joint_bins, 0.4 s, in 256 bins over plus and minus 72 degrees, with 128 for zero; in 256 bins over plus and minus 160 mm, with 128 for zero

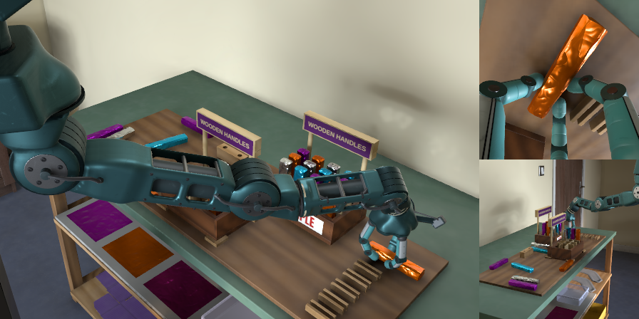R joints 4 65 27 26 -60 137, 727 0 30, 0 1 -100, -84 -54 -1, 29, tips 0 -31 153, 16 9 150, -16 9 150. Torso joints 562. Base. Camera 182 -732 834, 23 81 -55, 97 -26 2

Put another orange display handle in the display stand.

128 127 138 126 120 132 25 128 128 128 128 128 128 128 128 128 128 128 128 128
